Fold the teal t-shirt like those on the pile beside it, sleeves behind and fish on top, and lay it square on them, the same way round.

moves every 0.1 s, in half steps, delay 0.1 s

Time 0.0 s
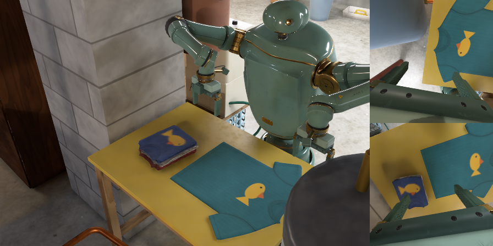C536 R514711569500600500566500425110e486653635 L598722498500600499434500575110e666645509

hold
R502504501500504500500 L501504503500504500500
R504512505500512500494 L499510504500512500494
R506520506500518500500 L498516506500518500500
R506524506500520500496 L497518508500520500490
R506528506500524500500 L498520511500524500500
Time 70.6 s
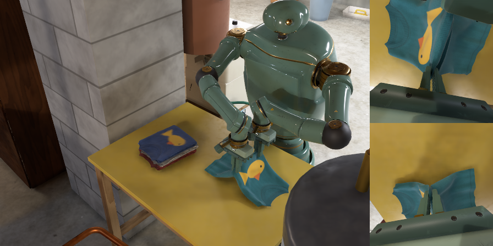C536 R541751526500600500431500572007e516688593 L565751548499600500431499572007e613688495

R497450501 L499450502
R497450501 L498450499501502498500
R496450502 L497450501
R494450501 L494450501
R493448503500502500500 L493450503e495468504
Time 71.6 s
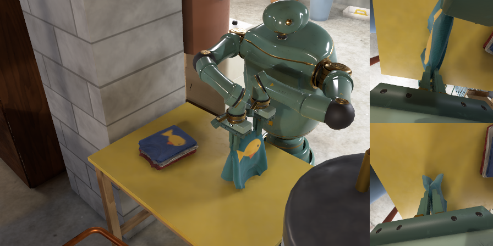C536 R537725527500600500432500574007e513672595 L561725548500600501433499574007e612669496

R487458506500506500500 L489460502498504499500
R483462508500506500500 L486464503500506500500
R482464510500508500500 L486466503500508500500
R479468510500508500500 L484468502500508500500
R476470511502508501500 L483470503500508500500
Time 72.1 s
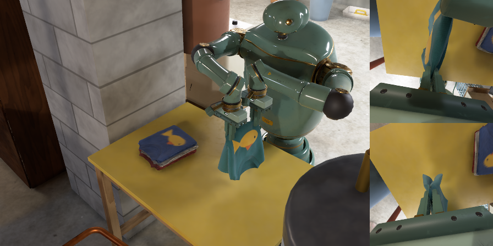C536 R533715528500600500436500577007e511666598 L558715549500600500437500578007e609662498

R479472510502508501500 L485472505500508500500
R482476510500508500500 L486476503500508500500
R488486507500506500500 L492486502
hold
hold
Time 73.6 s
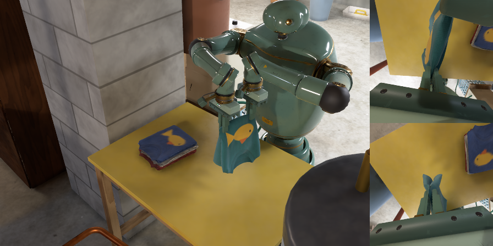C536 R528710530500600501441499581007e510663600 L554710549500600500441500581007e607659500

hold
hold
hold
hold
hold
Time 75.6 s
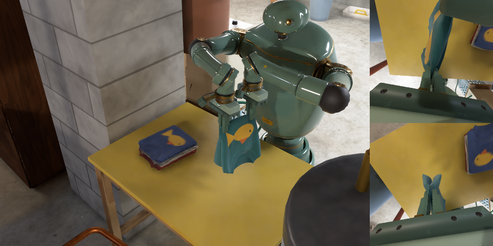C536 R528710530499600501441499581007e510663600 L554710549500600500441500581007e606659500

B500500462
B500500447
B500500439
B500500439
B500500444
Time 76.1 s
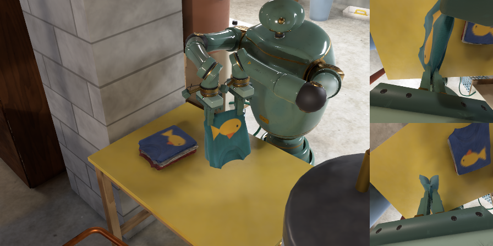C536 R512710547500600501456499590007e505663620 L541710561500600500456500590007e582659504

B500500456
B500500474
hold
hold
hold
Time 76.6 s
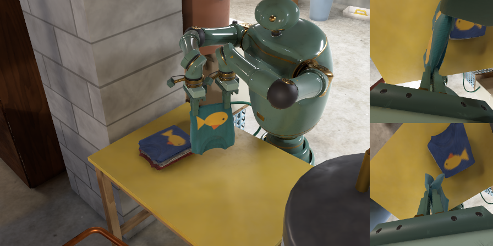C536 R503710558500600501466499594007e505663630 L534710569500600500466500594006e571659507

hold
hold
hold
hold
hold
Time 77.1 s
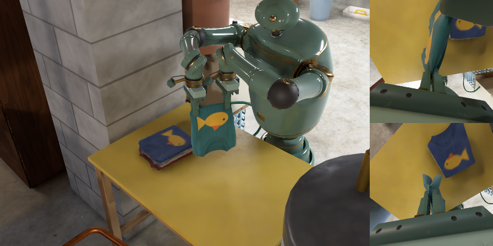C536 R503710558500600501466499594007e505663629 L534710569500600500466500594006e571659507

R488498504496504499500 L490498501497504501500
R475496505494508498500 L478498497494508498500
R467496507492512497500 L471498497492510497500
R464496507492512497500 L469496496494512498500
R464498507492512497500 L466496494494512498500
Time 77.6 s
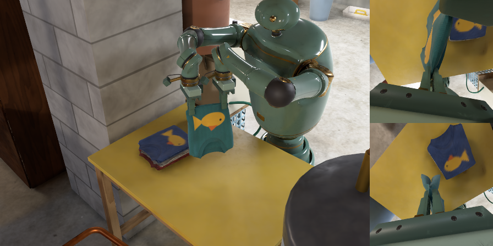C536 R498709559501600496472504596007e502664633 L529709568501600496471504596006e567659510

R461498508492514497500 L464498493491512499500
R457498510491514499500 L461498494491514499500
R455496511491516499500 L459496493491516499500
R456496509491516499500 L458496491491516499500
R454496508490518501500 L458498491490518501500
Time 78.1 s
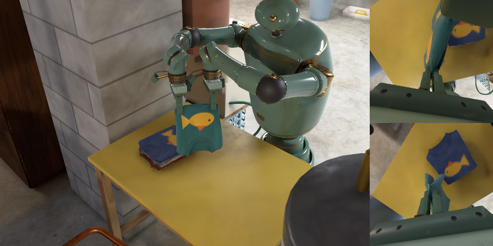C536 R487709561502599489484511598007e498666638 L518709566503599489484511598006e561658516

R453496510490518501500 L456498490488518500500e476512522
R452496511488520500500 L453498488487520501500
R450498510488520500500 L451498487487520501500
R450498510487520501500 L451498487489522502500
R453498510487522501500 L451498487489522502500
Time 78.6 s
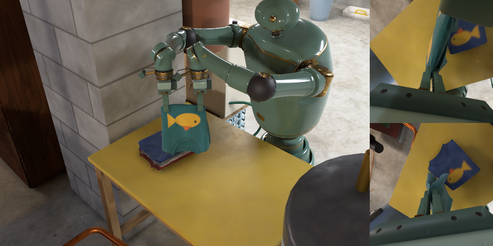C536 R473708563500598479501521598007e495669643 L506708563500598479501521598006e554661523

R450498510487524501500 L449498486487522501500
R450498510489524502500 L446500484486524503500
R452500511488524504500 L446500484488526504500
R452500511486526503500 L446500484488526504500e479534522
R452498511486526503500 L443498484487526506500
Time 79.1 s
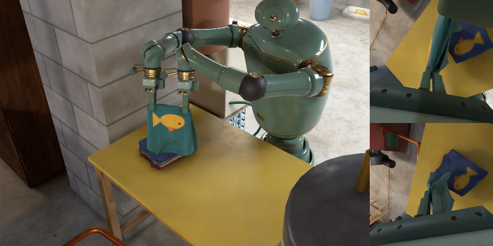C536 R460709566492595469522532592007e492672649 L491708558494595469522532592006e549667529

R455498511487526506500 L443500484487528506500
R456498509488526507500 L444500483487528508500
R458500509488526507500 L445500481487528508500
R458500509488528507500 L445498481487528508500
R461500505488526507500 L445500481487526508500
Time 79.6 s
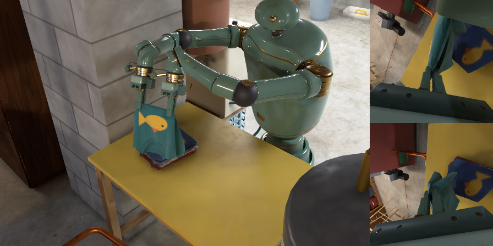C536 R448709568480590462541543580007e490675653 L476709553481590462541543580006e544676535

R463500505488524507500 L448500480489524510500
R466502501488524507500 L451502480489524510500
R468502501490524508500 L451502480489524510500
R471504500492522509500 L453504481492524509500
R471506500493522507500 L454504482492524509500
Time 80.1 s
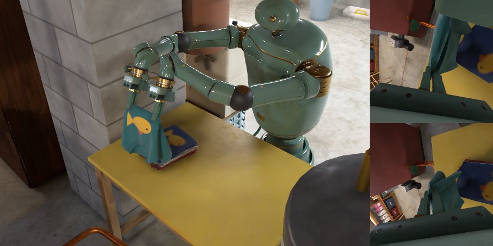C536 R438709569466585459555553565007e489678654 L463710548467585459555553565006e543682538

R472506499493520507500 L456506483492522509500
R475506498493520507500 L458506484493520510500
R479506498493518507500 L462506485493520510500
R483506496493516507500 L468504486495518508500
L481502490
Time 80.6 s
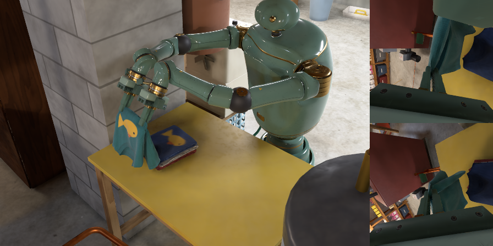C536 R431712568454580461561560551007e490681653 L452712544454580461562560551006e542684539

R497500501 L493498496499504504500
hold
hold
hold
hold
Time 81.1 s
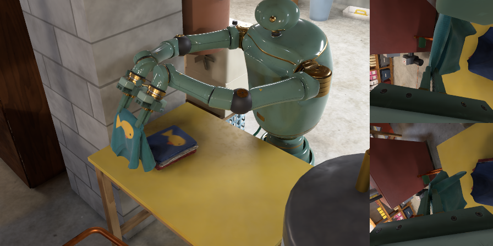C536 R430712568452579461562562549007e490681653 L450712543452579462562561549006e543684538

hold
hold
hold
hold
hold
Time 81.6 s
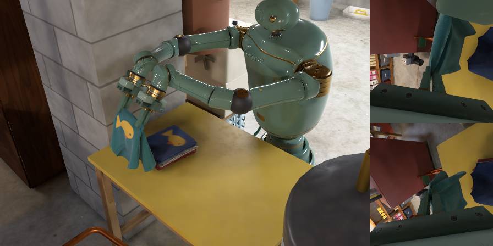C536 R430712568452579461562562549007e490681653 L450712543452579462562561549006e543684538

hold
hold
hold
hold
hold
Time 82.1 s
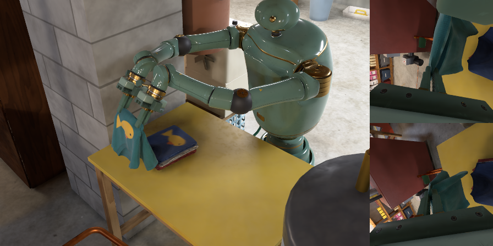C536 R430712568452579461562562549007e490681653 L450712543452579462562561549006e543684538

hold
hold
hold
hold
hold
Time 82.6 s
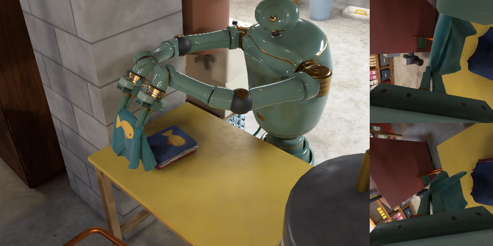C536 R430712568452579461562562549007e490681653 L450712543452579462562561549006e543684538

hold
hold
hold
hold
hold
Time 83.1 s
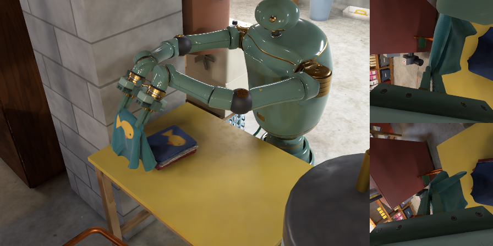C536 R430712568452579461562562549007e490681653 L450712543452579462562561549006e543684538

R502506501500502500500 L501508503499500502500
R502516501499502502500 L501518506
R503522502 L504522505499500502500
R506524506499500502500 L506522506498500503500
R512520508498500503500 L512522508
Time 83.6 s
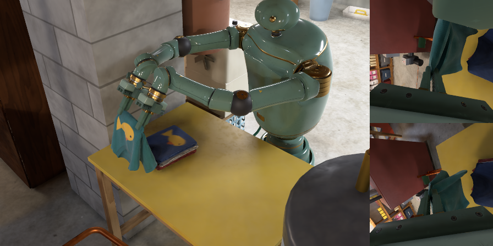C536 R430716568451578462562562548007e489684654 L450716543451578462561563548006e543687537

R516518513 L516518513496500502500
R524514518 L522514517
R529512521499500502500 L529510521
R531506523 L532506524
R532504524 L532504524
